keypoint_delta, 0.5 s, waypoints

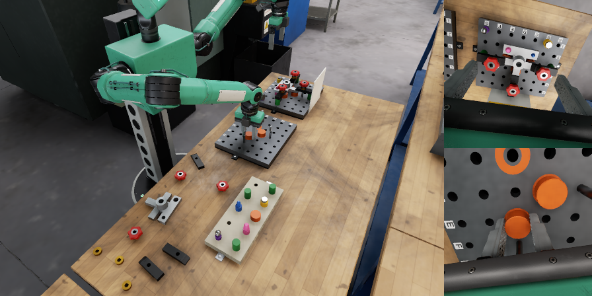R 84 782 932, 0 100 0, 90 0 -44, 33. L 231 538 1306, -1 100 0, 51 0 86, 110. Base. Camera 824, -3 67 74, 100 4 0

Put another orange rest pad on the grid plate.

R500494500491500504509500496 L500500500 B500500500
